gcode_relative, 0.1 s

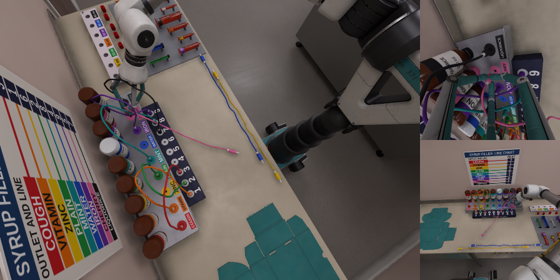R 708 -397 104, 49 18 -85, -67 70 -23, 8, tips 0 -11 198, 7 2 198, -8 10 199. Base. Camera 624 -16 784, -18 -20 -96, -88 48 7

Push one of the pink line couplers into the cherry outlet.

G91 G1 X0.1 Y0.3 Z-1.8 A0.4 B1.8 C-1.4 S0.0
